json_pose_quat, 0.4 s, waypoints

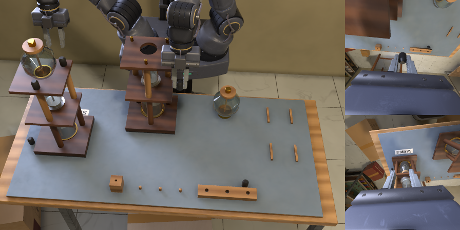R 315 -399 319, 26 0 -97, 0 100 0, 38. L 506 45 358, 26 0 -96, -1 100 0, 21. Base. Camera 1317 86 1280, -60 -5 -80, -7 100 0
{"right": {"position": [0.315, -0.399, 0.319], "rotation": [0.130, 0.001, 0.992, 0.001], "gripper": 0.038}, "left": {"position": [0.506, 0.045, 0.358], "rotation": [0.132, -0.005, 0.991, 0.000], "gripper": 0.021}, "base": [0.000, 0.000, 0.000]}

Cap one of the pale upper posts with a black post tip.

{"right": {"position": [0.315, -0.400, 0.319]}, "left": {"position": [0.455, -0.034, 0.418], "rotation": [0.132, -0.005, 0.991, -0.001], "gripper": 0.000}}
